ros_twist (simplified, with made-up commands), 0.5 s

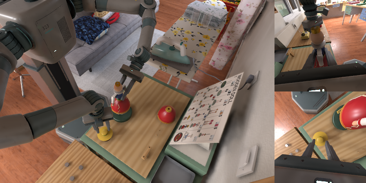R 505 -273 877, 0 0 -100, 78 62 0, 45. L 515 -99 955, -15 -86 -49, -98 17 0, 38. Base. Camera 802 -530 1664, -24 56 -80, 92 40 1

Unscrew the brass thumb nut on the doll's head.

right_twist: {linear: {x: 0.001, y: 0.014, z: 0.235}, angular: {x: 0.00, y: 0.00, z: -0.49}}
right_gripper: {position: 0.043}
left_twist: {linear: {x: 0.000, y: 0.000, z: 0.000}, angular: {x: 0.00, y: 0.00, z: 0.00}}
left_gripper: {position: 0.029}
cmd_vel: {linear: {x: 0.000, y: 0.000}, angular: {z: 0.000}}
